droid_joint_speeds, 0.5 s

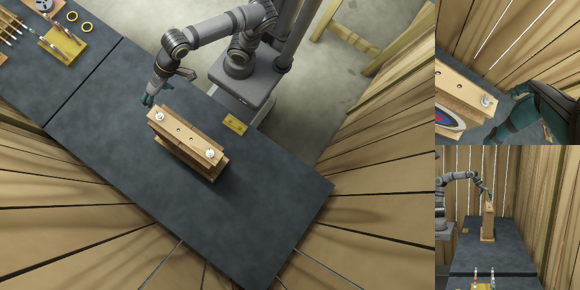R joints 72 -15 48 88 17 65 -9, 452 -67 403, 0 0 -100, 97 -25 0, 81, tips 13 -11 103, 18 88 105, 4 89 105. Torso joints 495. Base. Camera 613 281 1296, -16 -11 -98, -60 80 0

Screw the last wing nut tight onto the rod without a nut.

done
